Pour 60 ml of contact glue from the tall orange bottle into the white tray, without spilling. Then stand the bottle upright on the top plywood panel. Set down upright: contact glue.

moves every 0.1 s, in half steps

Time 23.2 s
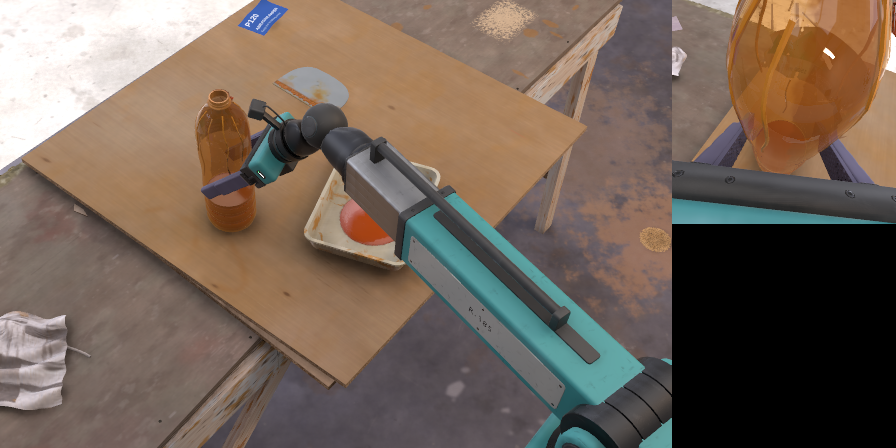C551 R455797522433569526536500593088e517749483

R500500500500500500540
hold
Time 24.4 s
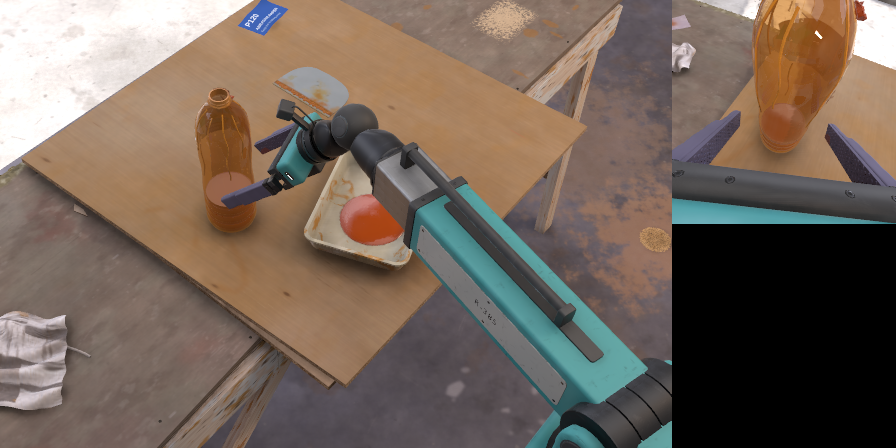C551 R469792516433569526536500593128e528745478

R578452468498500499500
R563452475
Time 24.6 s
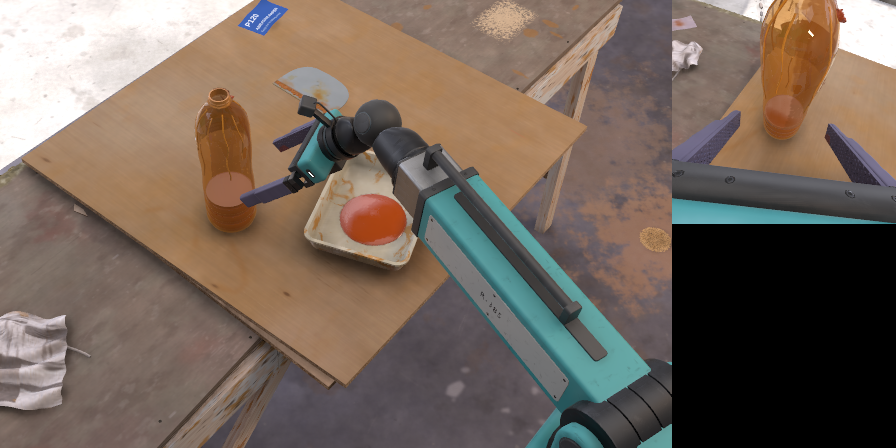C551 R477787513433569526536500593128e535741474

R549460481
R527476490
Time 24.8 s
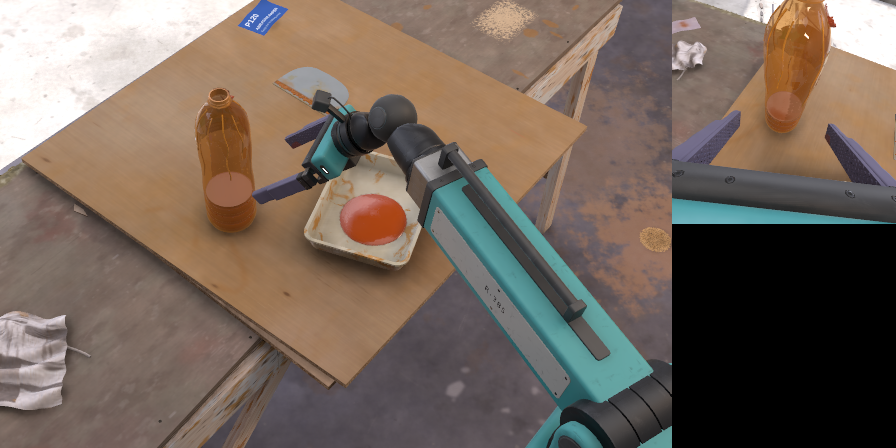C551 R482783511433569526536500593128e540738472

hold
hold
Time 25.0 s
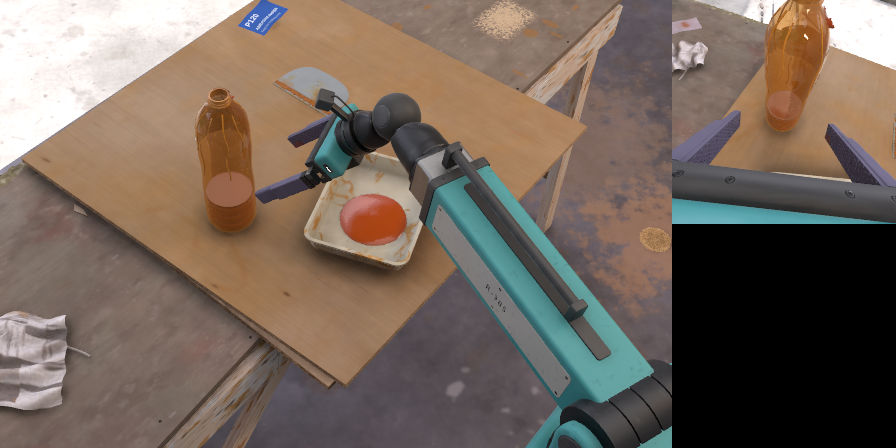C551 R482782511433569526536500593128e541737472

hold
hold
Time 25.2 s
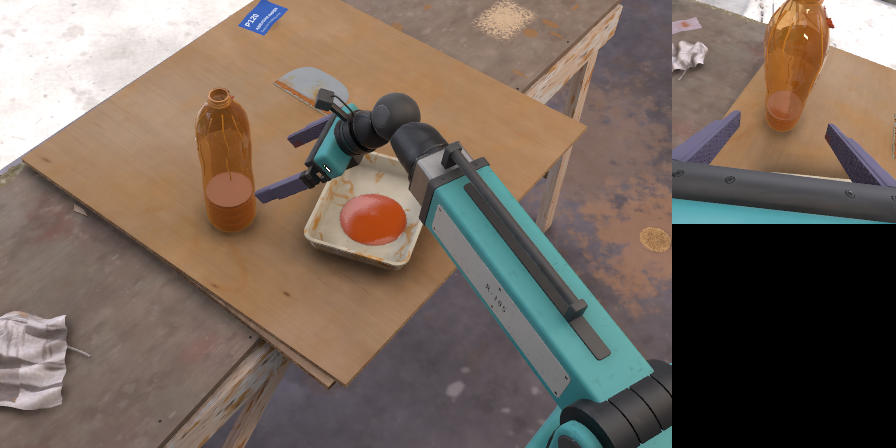C551 R482782511433570526536500593128e541737472

hold
hold
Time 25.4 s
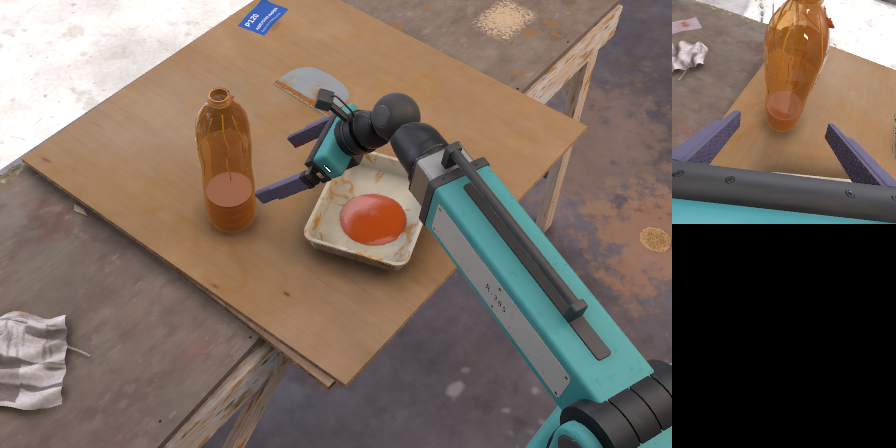C551 R482782511433570526536500593128e541737472

hold
R500498500
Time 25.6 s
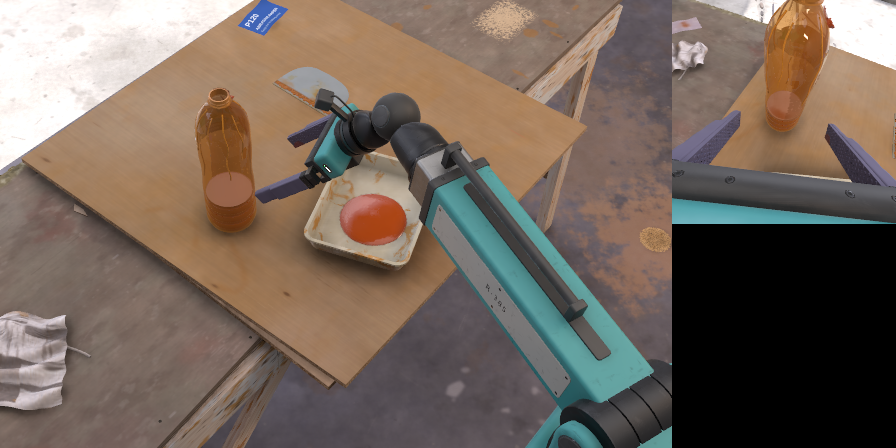C551 R482782511433570526536500593128e541737472

hold
hold
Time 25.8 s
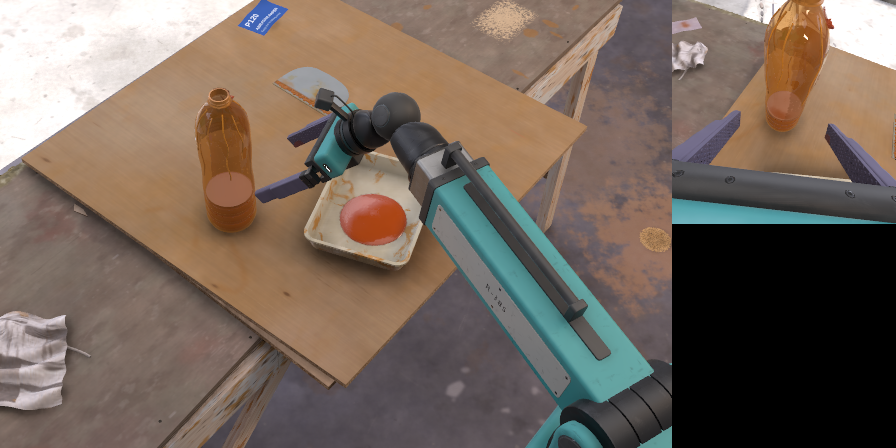C551 R482782511433570526536500593128e541736472

hold
hold
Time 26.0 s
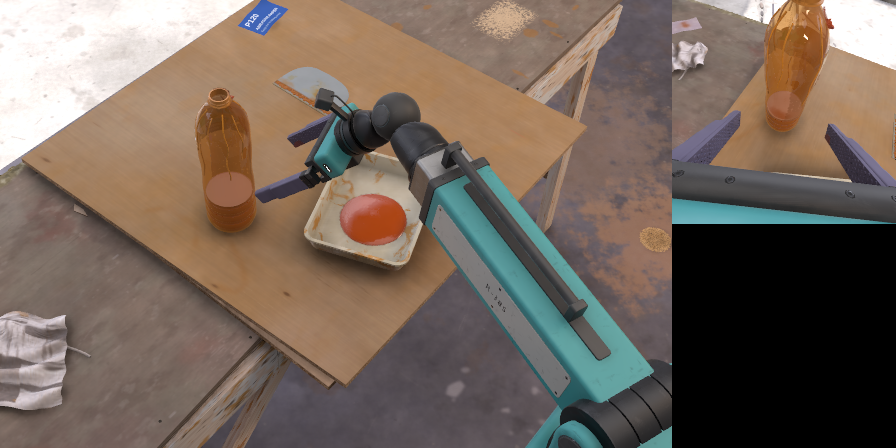C551 R482782511433570526536500593128e541736472

hold
hold
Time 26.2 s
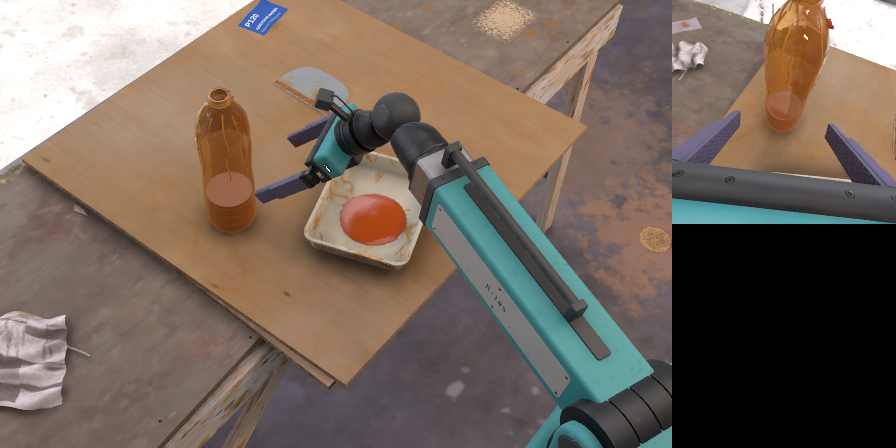C551 R482782511433569526536500593128e541736472

hold
hold
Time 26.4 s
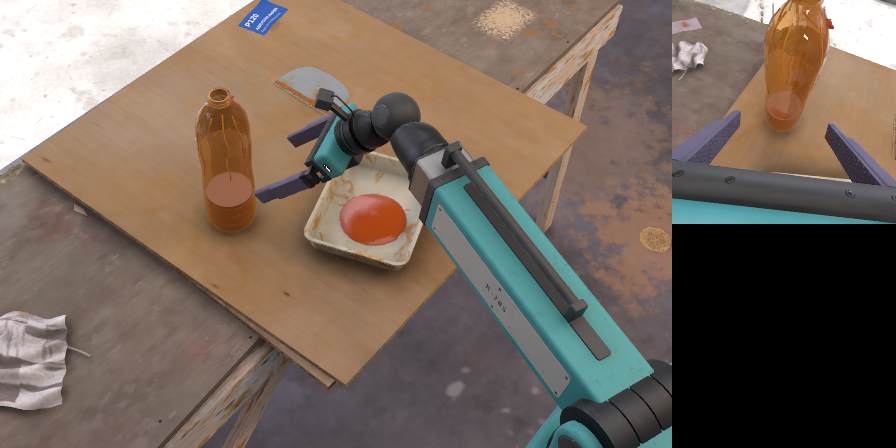C551 R482782511433569526536500593128e541736472

done
